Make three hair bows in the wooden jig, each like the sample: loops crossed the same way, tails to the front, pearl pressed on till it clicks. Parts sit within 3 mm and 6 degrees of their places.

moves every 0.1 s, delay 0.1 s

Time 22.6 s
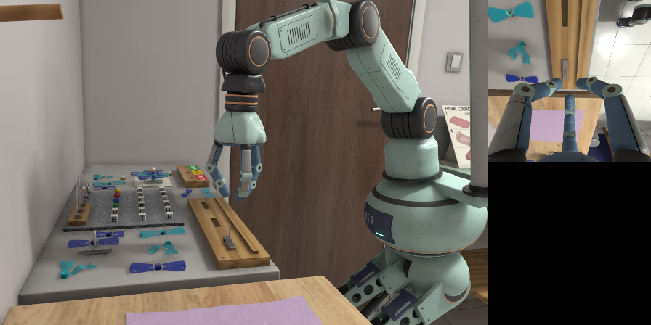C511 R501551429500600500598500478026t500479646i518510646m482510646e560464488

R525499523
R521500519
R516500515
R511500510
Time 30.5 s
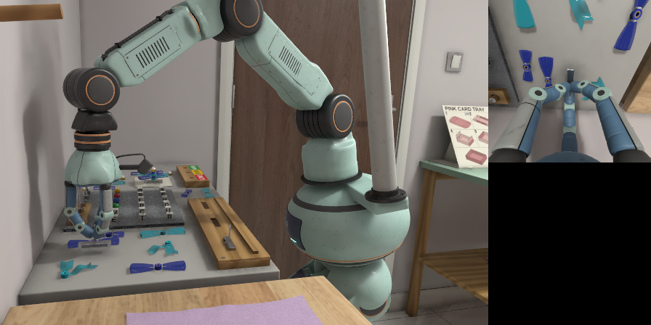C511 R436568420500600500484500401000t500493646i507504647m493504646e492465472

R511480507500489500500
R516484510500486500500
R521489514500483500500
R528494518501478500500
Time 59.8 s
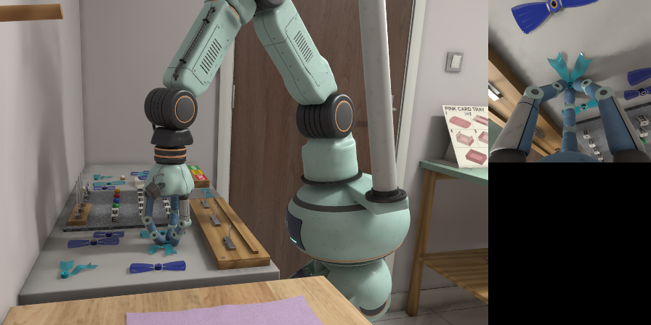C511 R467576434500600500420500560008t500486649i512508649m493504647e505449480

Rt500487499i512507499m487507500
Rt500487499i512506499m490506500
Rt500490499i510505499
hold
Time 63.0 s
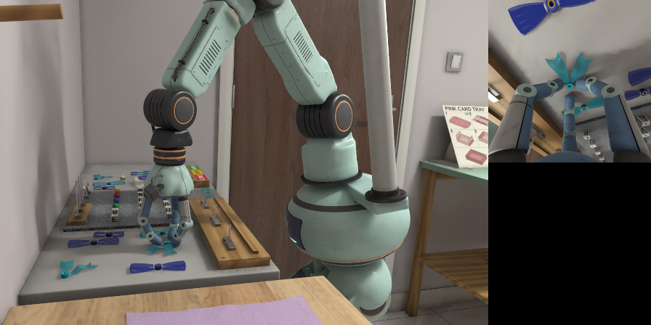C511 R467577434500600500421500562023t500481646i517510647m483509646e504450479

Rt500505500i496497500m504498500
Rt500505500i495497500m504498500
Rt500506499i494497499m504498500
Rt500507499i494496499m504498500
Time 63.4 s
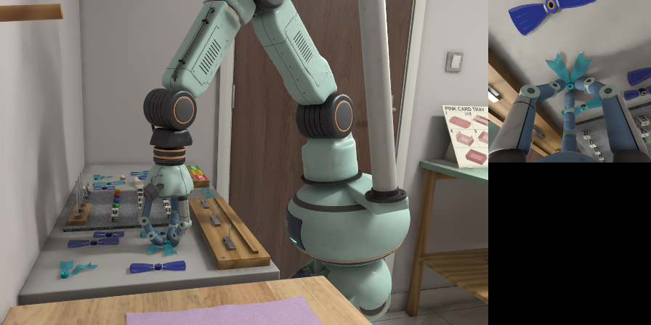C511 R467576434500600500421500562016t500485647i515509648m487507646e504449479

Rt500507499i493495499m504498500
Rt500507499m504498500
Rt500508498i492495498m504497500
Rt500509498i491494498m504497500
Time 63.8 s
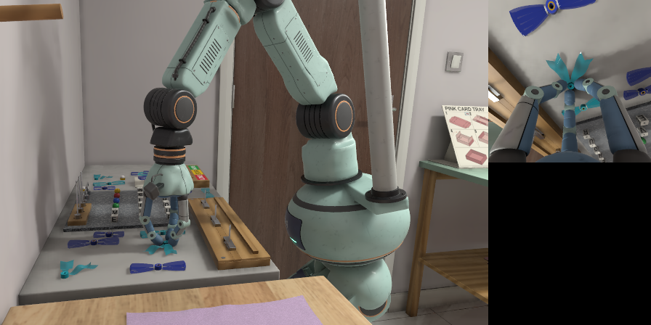C511 R467576434499600500421500561010t500487648i514509649m492505647e504449479

Rm501500500
Ri490493497m500500499
Rt500507497i492494496m503498498
hold
hold
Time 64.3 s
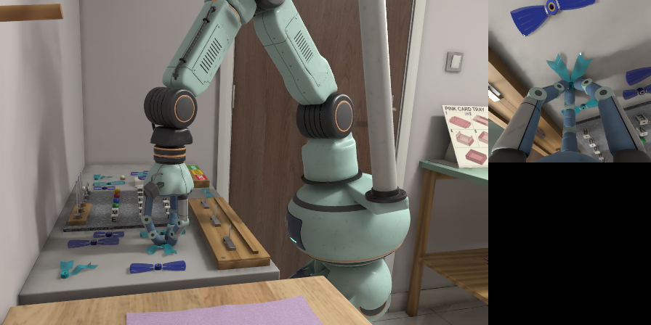C511 R467576434499600499421500561007t500489649i513509650m494504646e505449479

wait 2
Rt500503499i497497499m501499500
Rt500499500i501500500m499500500
R501503501t500498500i502501500m498501500
Rt500496500i504502500m496502500
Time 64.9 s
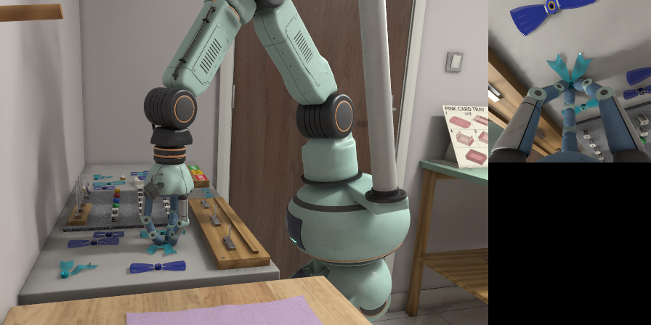C511 R467576434499600500421500562007t500489649i513509649m494503647e504449479

Rt500489499i508504499m490506500
Rt500484498i513506498m487508500
Rt500484497i513506498
Rt500488497i510504498
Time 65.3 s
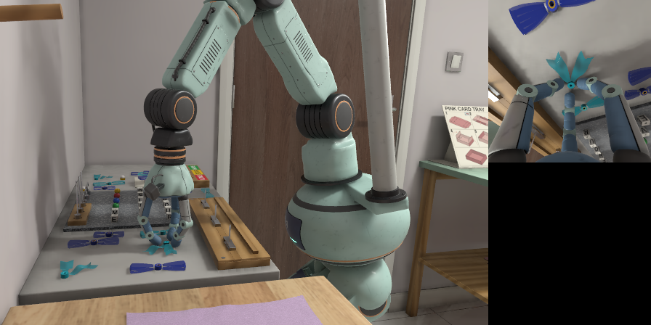C511 R467577434500600500421500562027t500478647i521513647m484509646e504449479

Rt500495498
Rt500503501i498499500
Rt500506502i494497501
Rt500506502i493497501m498501501
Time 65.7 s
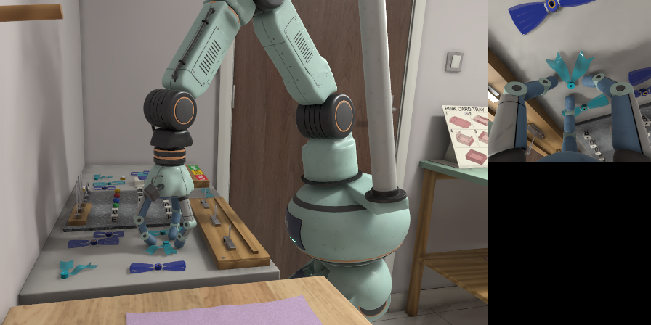C511 R467577434500600500421500561038t500472646i526515646m481511646e504450479

hold
Rt500501500i499500500m501499500
Rt500501499i500500499
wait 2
Ri499499500m499501500
Rt500500501i499499501
R499500500
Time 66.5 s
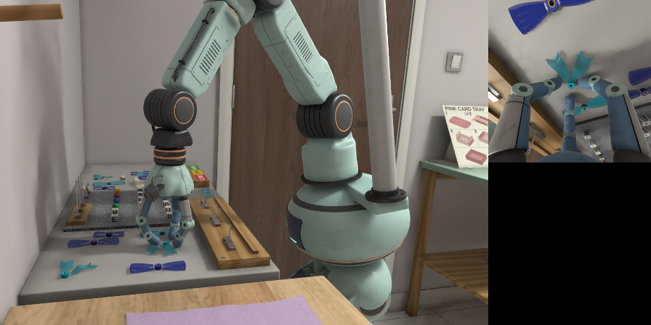C511 R467577434500600500421500562031t500477646i521512646m481511646e504449479

R499499500500498500500
R498499500500497500500
R498500500500497500500
R499501500500498500500
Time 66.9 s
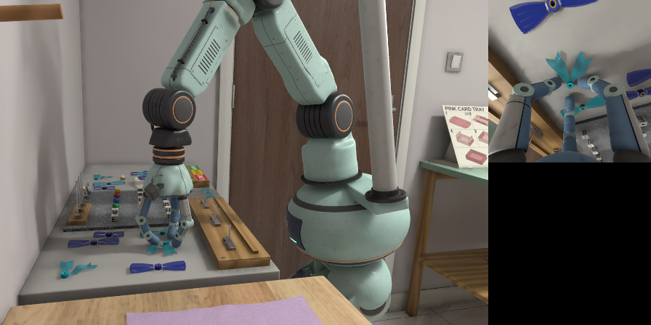C511 R466576434500600500419500559031t500477647i520512647m480512646e504449479

R500502500500499500500
hold
hold
Rt500506500i495497500m504498500
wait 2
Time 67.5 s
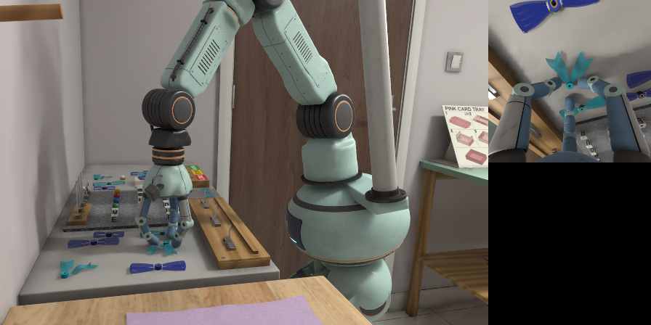C511 R466577434500600500419500558030t500478647i520511647m480512646e504450479

Rt500506500i495497500m504497500
Rt500506500i495497500m504498500
Rm504498500
Rt500507499i494496499m504498500
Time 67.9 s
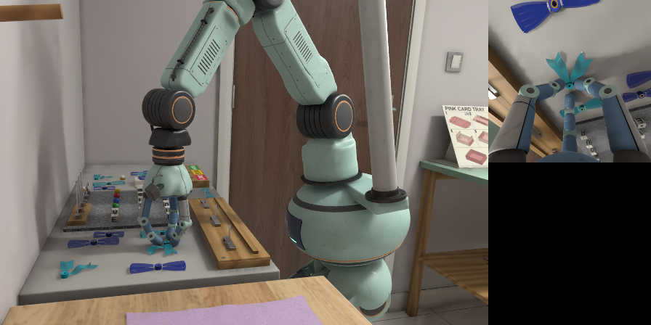C511 R466576434500600500419500558018t500484647i515509647m485509647e504450479

Rt500507499i494496499m504497500
Rt500508499i493496499m504497500
Rt500508499i493495499m504497500
Rt500509498i492495498m504497500
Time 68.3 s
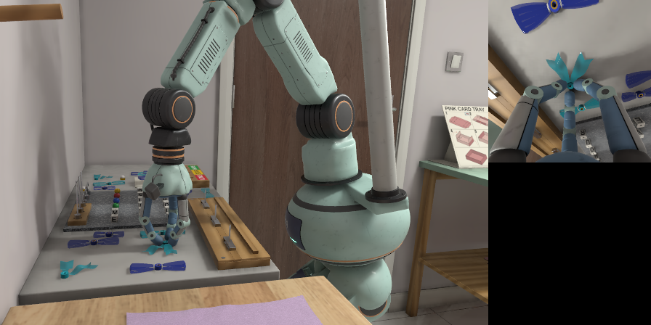C511 R466576434500600500419500558012t500487649i513508649m489506647e504449479

Ri491494498m505498500
Rm505498500
Ri493495496m501500499
hold
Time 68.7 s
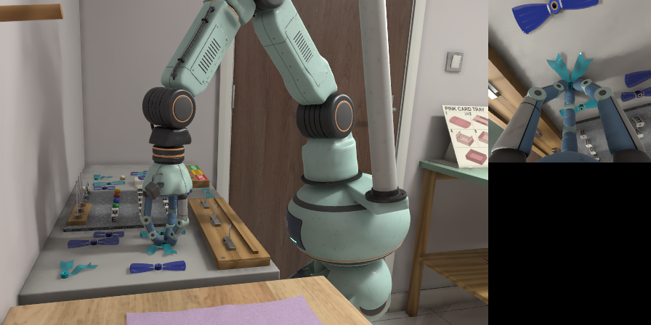C511 R466576434500600500418500558007t500488650i512508650m493504647e504449479

hold
hold
hold
R500502501t500503499i497497499
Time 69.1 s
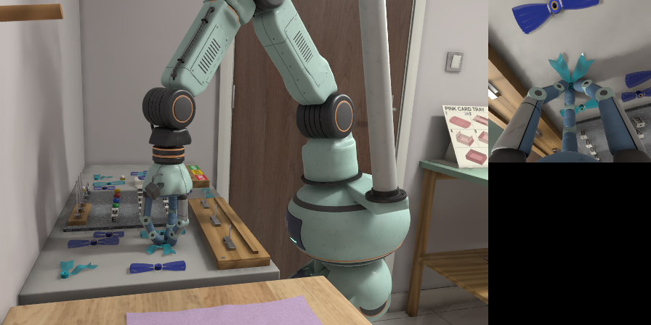C511 R466576434500600500419500558007t500489649i511510649m493504646e504449479

Rt500499500i501500500
Rt500497500i502501500m498501500
R500502501t500495500i504502500m496502500
Rt500489499i508504499m491505500
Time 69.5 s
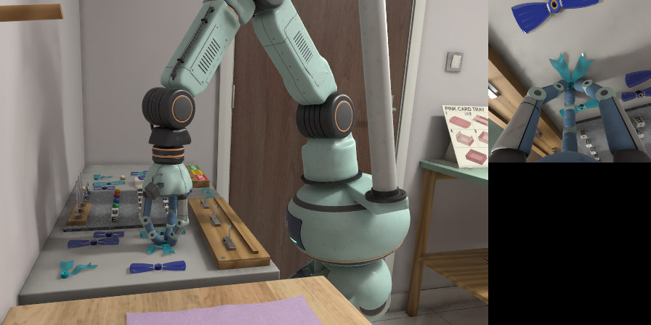C511 R466576434500600500419500558008t500488649i512510649m493504646e504449479

Rt500487498i510504498m491505500
Rt500489498i510502498
Rt500494498i505500499
Rt500502499i498497499
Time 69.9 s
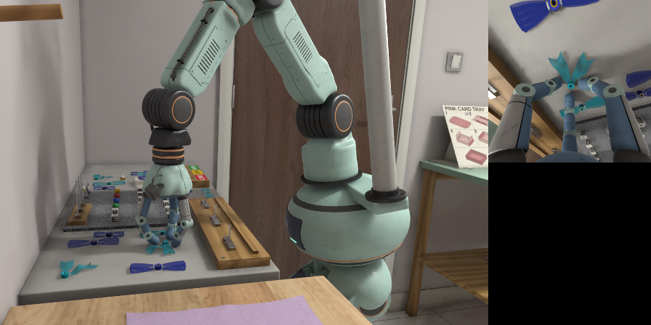C511 R466577434500600500419500558028t500476647i520513647m484509646e504450479

Rt500504500i495497500
Rt500505500
hold
hold
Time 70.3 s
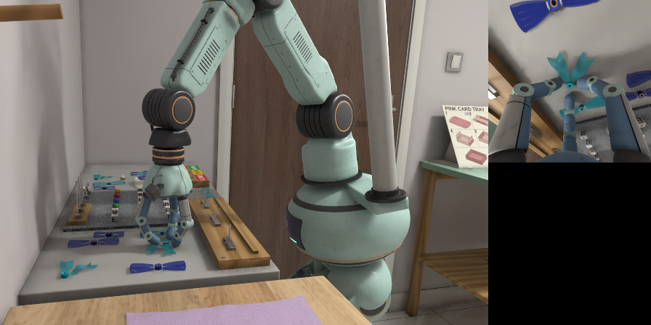C511 R466577434500600500419500558026t500479646i519510646m483510646e504450479

hold
R500500500500502500500
R500500500500504500500t500504500i496498500m504498500
R500500500500504500500
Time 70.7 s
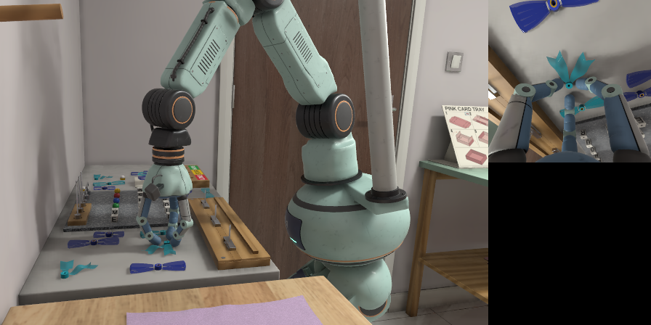C511 R466577434500600500419500559024t500480646i518510646m483510646e504450479

Ri496498500
Rt500504500i496498500m504498500
Ri496497500m504498500
Rt500504500i495497500m504498500
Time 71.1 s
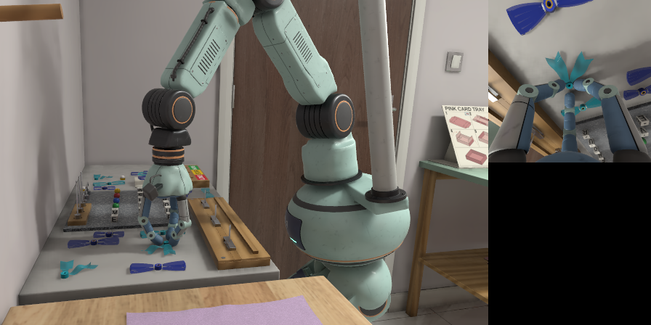C511 R466577434500600500421500562016t500484646i514508647m487508646e504450479

Rt500505500i495497499m504497500
Rt500505500i494496499m504497500
R500501500t500502500i496497499m504497500
Rt500500499i498498499m504498500
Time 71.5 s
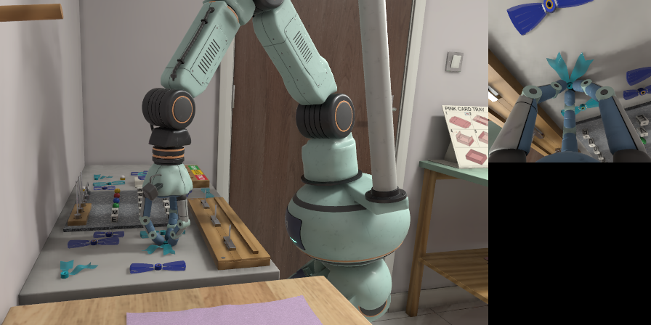C511 R466576434500600500421500562009t500487647i511508648m491505647e504450479

Rt500503499i497496498m501500500
Rt500504498i496496497
Ri496496498m500500499
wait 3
R500500500
R500498500
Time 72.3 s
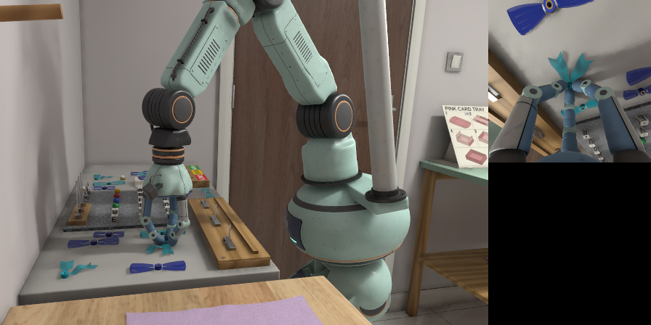C511 R466576434500600500421500562007t500487647i510507648m493504646e504450479

R500496500
R500492500500498500500
R501483500500488500500
R502476499500478500500
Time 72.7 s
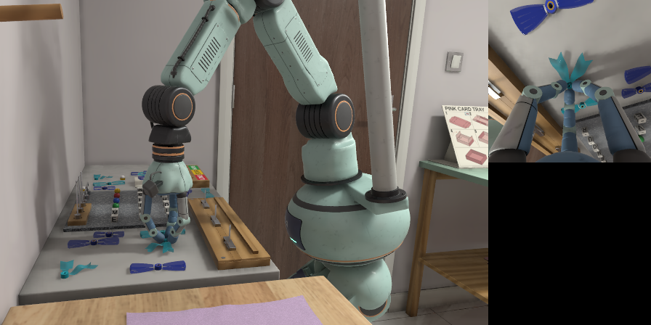C511 R466574434500600500421500561007t500487647i510507648m493504646e505449480

R505472498500469500500
R508474498500464500500
R511476497500461500500
R514481496501462500500
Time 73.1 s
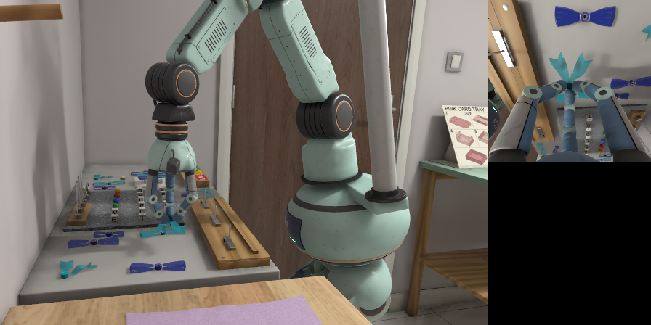C511 R468563433500600500402500522007t500487647i510507648m493504646e510443484

R517486494501461500500
R519491493500461500500
R521494493500461500500
R522498494500461499500
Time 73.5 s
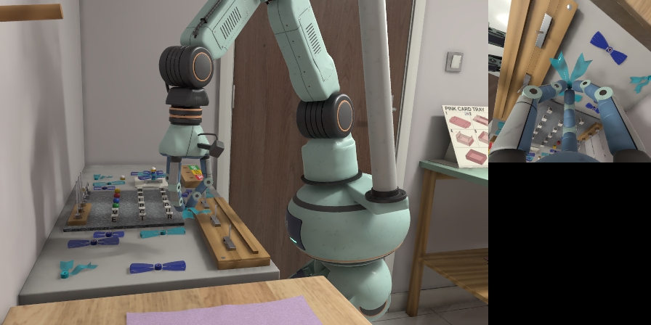C511 R475557431499600500406499465007t500487647i510507648m493504646e515440487

R523500493500461499500
R524501493500461500500
R526501492500463500500
R527502491500464500500
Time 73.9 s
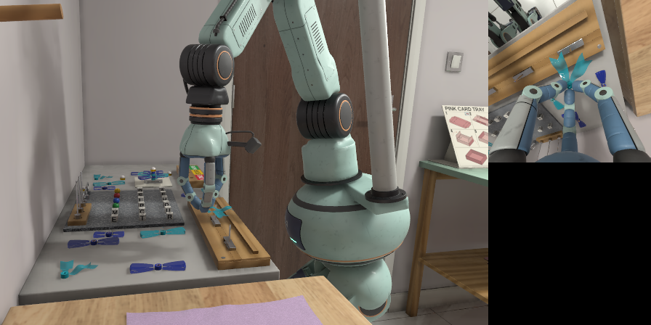C511 R485557429500600500441500419007t500487647i510507648m493504646e519438487

R524505493500472500500
R518507495500481500500
R510507497500490499500
R504506498
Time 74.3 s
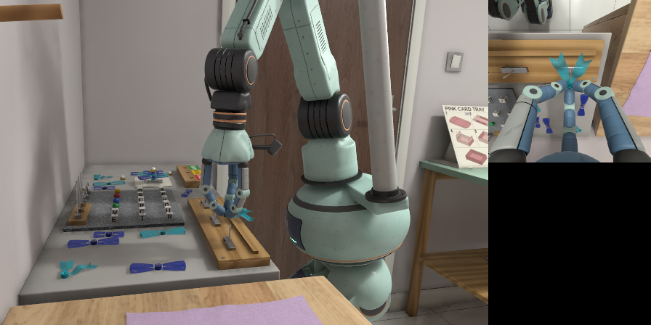C511 R495558426500600500479500402007t500487647i510507648m493504646e522437485

R501504500500500500500
R500502500
hold
hold
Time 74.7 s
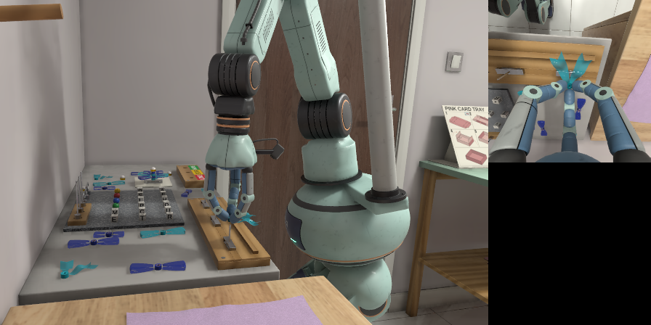C511 R496560426500600500482500402007t500487647i510507648m493504646e521438484

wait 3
R499503500500499500500
R499506500
R499507500500498500500
R500507500500498500500
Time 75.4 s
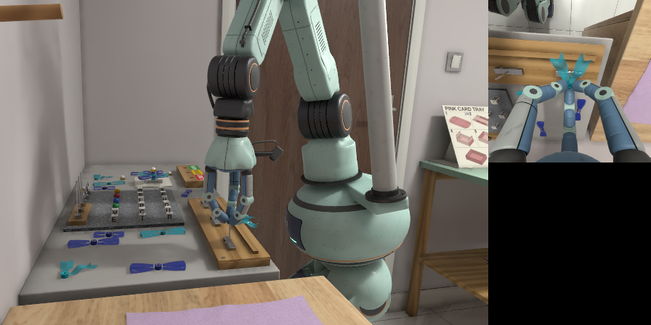C511 R496561426500600500483500401007t500487647i510507648m493504646e521438483

R500508501500498500500
R500510500500498500500
R499512500
R499514500
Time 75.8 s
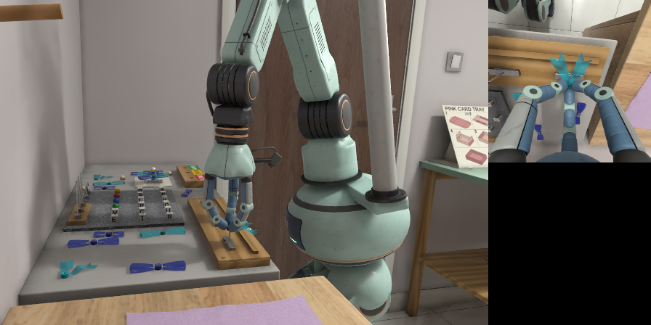C511 R496565426500600500486500401007t500487647i510507648m493504646e519440482

R500512500
R500508500
hold
R500501500
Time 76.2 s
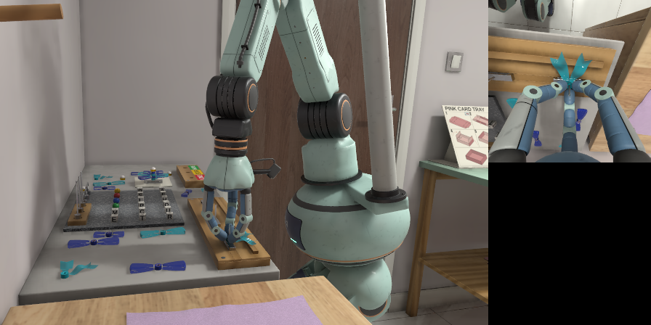C511 R496570426500600500486500401007t500487647i510507648m493504646e518442479

hold
hold
Rt500502500i498498499
Rt500501500i499499500
Rt500499500i501501500m499501500
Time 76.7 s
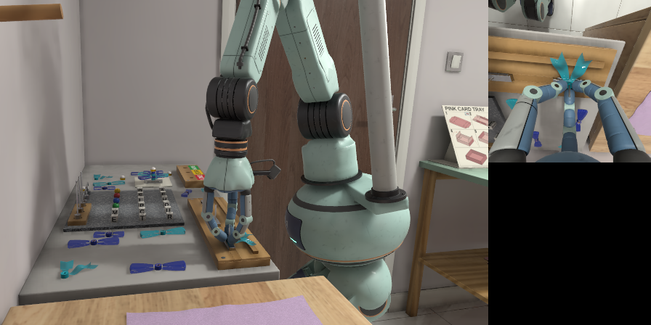C511 R496570426500600500486500401007t500487647i510507648m493504646e518442479

Rt500497500i503501500m497502500
Rt500495499i505502499m495503500
Rt500488499i511505499m488507500
Rt500492499i508504499
Rt500496500
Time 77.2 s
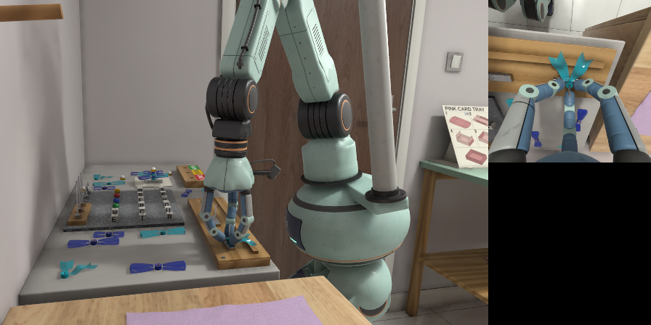C511 R496570426500600500486500401018t500481647i515509647m488507646e518442479

Ri502500500
hold
hold
hold
R500494500
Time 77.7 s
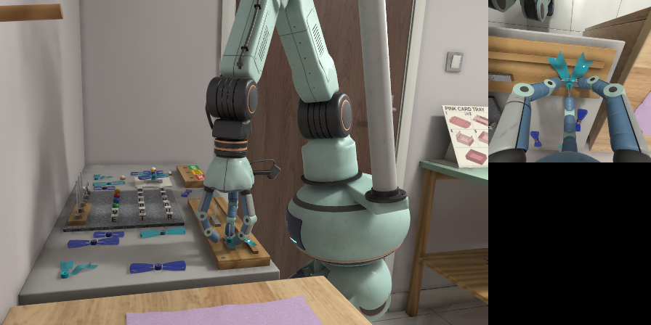C511 R496570426500600500486500401031t500477647i520512647m480511646e518442479

R500488500
R500481500
R499477500
R494479497500498500500
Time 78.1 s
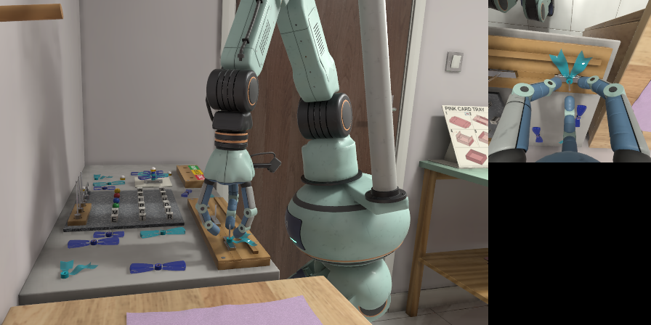C511 R496565426500600500486500401031t500477647i520511647m480511646e519440481

R486485493500496500500
R472492487501491500500
R459496483501486500500
R449499478500480500500
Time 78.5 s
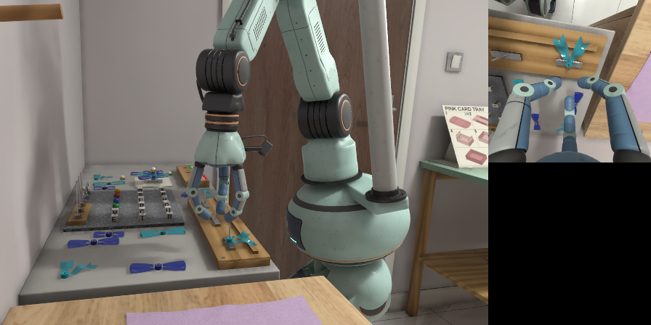C511 R489558423500600500493500400031t500477647i520511647m480511646e519440482

R443500476500476500500
R439500474500472501500
R441500475499470501500
R446500477499472501500
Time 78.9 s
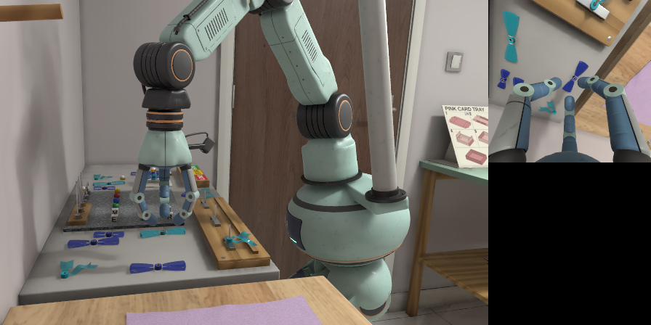C511 R466558412501600501528500404031t500477647i520511647m480511646e508451473

R452501479500475501500
R459502481500480501500
R465503484499484501500
R471506488499487501500
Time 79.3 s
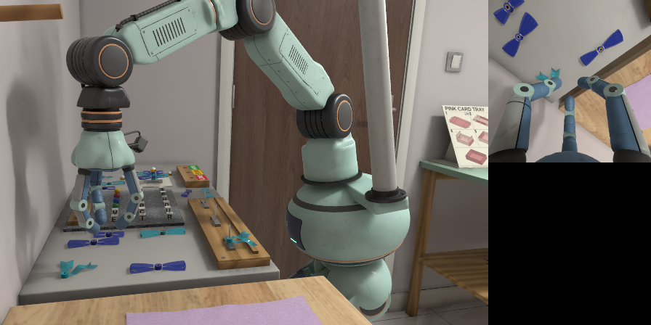C511 R445558402501600501561500421031t500477647i520511647m480511646e497466464

R477511491500489501500
R482518492500491501500
R486523493500492501500
R491524496500493501500
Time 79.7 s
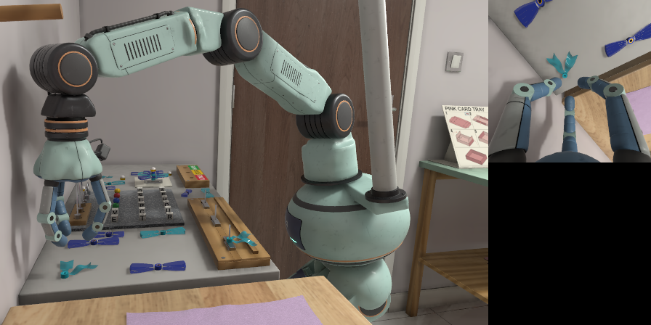C511 R435563397501600500574500432031t500477647i520511647m480511646e492480459

R495522498500494501500
R498516499499497500500
R500510500499499500500
R500505500
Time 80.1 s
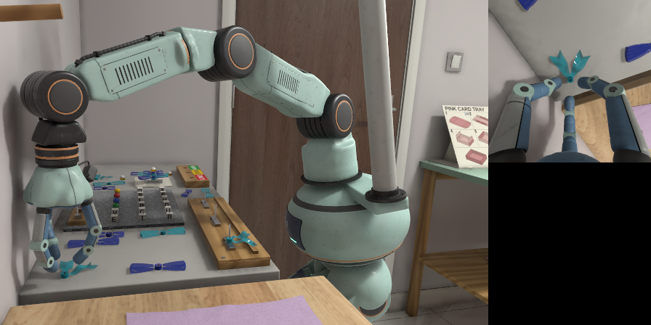C511 R432572396500600500579500439031t500477647i520511647m480511646e490487457

hold
hold
hold
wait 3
R501505500
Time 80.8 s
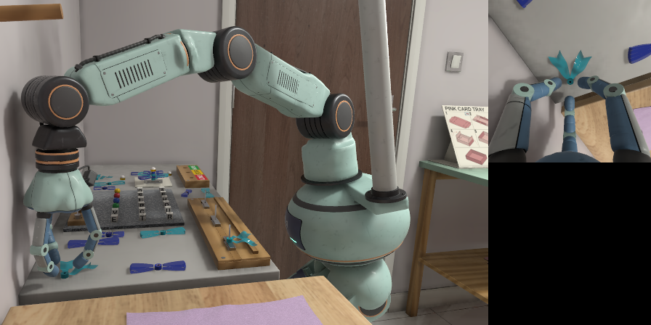C511 R432573396500600500579500439031t500477647i520511647m480511646e489487457

R501510500500499500500
R501510500
R500508500
R500504500
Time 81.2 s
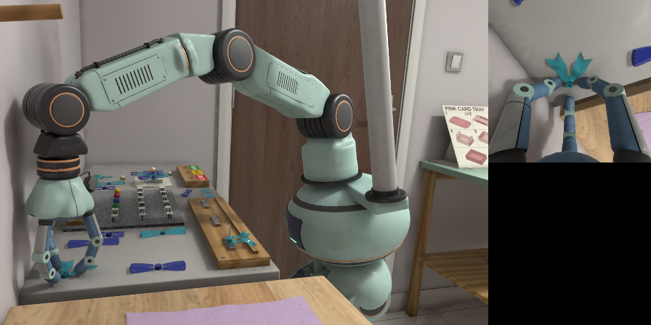C511 R432576396500600500580500440031t500477647i520511647m480511646e489488457

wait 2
R500501500
R500500500t500505500i495498500m504498500
hold
Rt500506500i495497500
